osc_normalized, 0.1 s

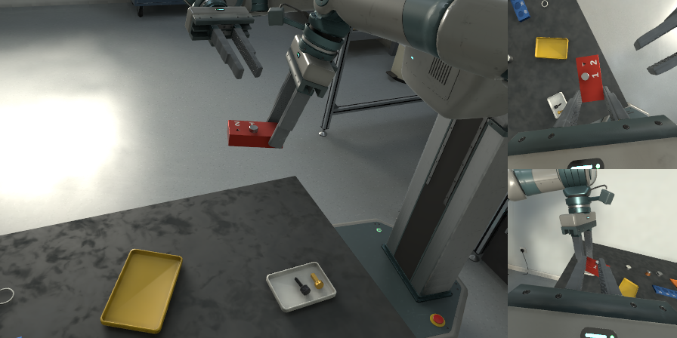R 593 71 1098, -19 94 -27, 97 22 6, 28. L 559 171 1021, 29 -3 -96, -17 -99 -3, 50. Camera 828 829 1485, -27 -74 -62, -96 26 10

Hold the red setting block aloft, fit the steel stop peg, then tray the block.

[0.006, -0.048, 0.003, 0.000, 0.000, 0.000, 0.56, 0.071, 0.036, -0.044, -0.009, -0.007, 0.112, 0.39]
